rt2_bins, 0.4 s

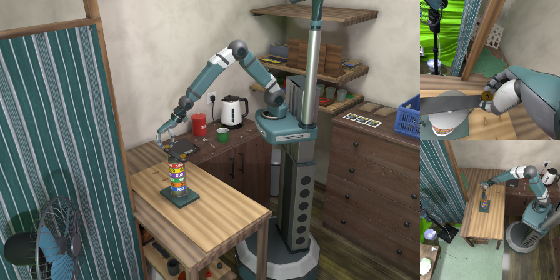R 654 121 283, 2 20 -98, 100 -10 0, 21, tips 15 28 124, 24 64 125, 7 65 124. Base. Camera 659 1692 1116, -13 -88 -46, -98 17 -5

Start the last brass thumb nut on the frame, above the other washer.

0 127 127 127 160 125 90 239 129 129 128 128 128 128 128 128 128 128 128 128
